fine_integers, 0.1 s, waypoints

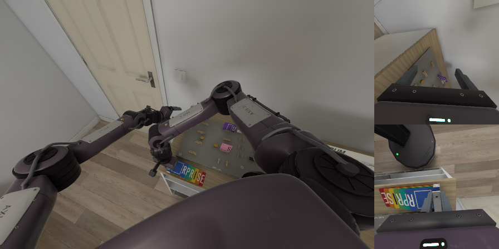R 387 -44 72, -1 0 -100, 73 68 -1, 19. L 622 -195 184, 24 -80 -55, 5 -56 83, 96. Base. Head -26 52. Camera 126 -33 754, 56 -27 -79, -44 -90 0
38712,-4447,7222,-12526,-28763,104,1884,62245,-19497,18414,21558,1897,2305,9648,0,0,0,-4503,8989

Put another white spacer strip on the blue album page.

38723,-4438,6821,-12614,-28731,111,0,62245,-19510,18419,21603,1977,2277,9648,-23,-17,-2,-4438,8992
